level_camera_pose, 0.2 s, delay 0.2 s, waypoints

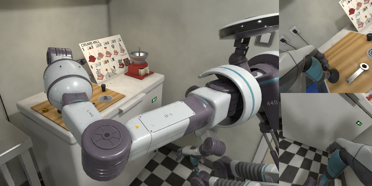R 290 907 794, 0 100 0, -64 0 77, 119, tips 21 -14 152, 30 130 154, 6 130 155. L -377 447 810, -1 100 1, 72 1 -70, 12, tips 23 -41 153, 35 -72 154, 9 -75 155. Base. Camera 1428, 0 47 88, 100 -1 0
R573727449500600500436500577119t500500500i500500500m500500500 L406612452499600501572501430012t500500500i500500500m500500500 B500500500

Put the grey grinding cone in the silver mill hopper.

L418601472500600501563501422000t502472489i496513495m499515494
